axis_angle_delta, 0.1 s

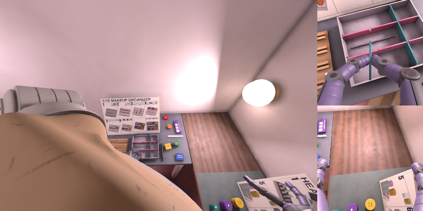R 387 -221 300, 63 44 -64, 57 -82 0, 126, tips 0 -74 146, 0 74 147. L 143 319 74, 58 34 -74, 50 -87 0, 0, tips 0 8 145, 0 -7 146. Base. Head 42 48. Camera 69 52 793, 49 45 -74, 67 -74 0

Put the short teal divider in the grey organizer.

right position: 0.0 0.0 0.0; thumb: 0.0 0.0 0.0; index: 0.0 0.0 0.0
left position: 1.4 -1.4 -0.3; rotation: 0.01 0.01 1.00 8.8; thumb: 0.0 -0.9 -0.4; index: 0.0 1.5 -0.7
base: 0.0 0.0 0.0
